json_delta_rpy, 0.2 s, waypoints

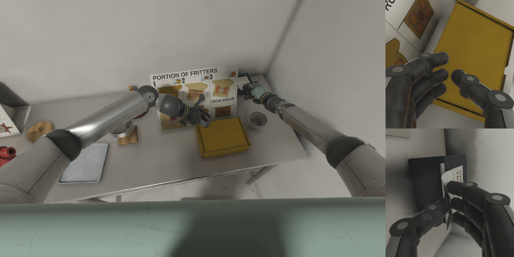R 788 -325 920, 86 27 -43, 43 7 90, 0, tips 0 -7 144, 23 5 146, 0 8 147, -23 8 146. L 543 -71 969, 18 -64 -75, -88 -44 16, 3, tips 0 11 145, 23 -10 146, 0 -9 146, -23 -10 147. Base. Camera 125 -2 1615, 51 -1 -86, -2 -100 0

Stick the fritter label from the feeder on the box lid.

{"right": {"position": {"x": -6.2, "y": -1.5, "z": 23.6}, "rotation": {"roll": 0.0, "pitch": 0.0, "yaw": 0.1}, "thumb": {"thumb_x": 0.0, "thumb_y": 8.7, "thumb_z": -4.0}, "index": {"index_x": 0.0, "index_y": -4.7, "index_z": -1.5}, "middle": {"middle_x": 0.0, "middle_y": -6.8, "middle_z": -2.0}, "ring": {"ring_x": 0.0, "ring_y": -3.5, "ring_z": -1.5}}, "left": {"position": {"x": -0.8, "y": -0.1, "z": 0.3}, "grip": 0.03, "thumb": {"thumb_x": 0.0, "thumb_y": 0.4, "thumb_z": 0.4}, "index": {"index_x": 0.0, "index_y": 0.8, "index_z": -0.5}, "middle": {"middle_x": 0.0, "middle_y": -0.4, "middle_z": -0.2}, "ring": {"ring_x": 0.0, "ring_y": -0.1, "ring_z": 0.0}}, "base": {"forward": 0.0, "left": -0.1, "turn_left": 0.0}}
